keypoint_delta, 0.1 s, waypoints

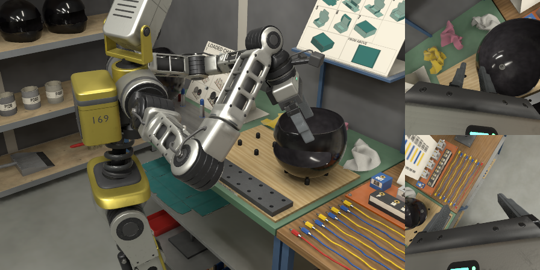R 224 468 931, 49 87 -9, -19 0 -98, 110. L 327 678 1581, 49 83 25, -5 31 -95, 30. Base. Camera 954, -1 47 88, 100 2 0

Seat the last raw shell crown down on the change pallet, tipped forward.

R500501499499499502501500502 L524519494502500497502500497 B500500500
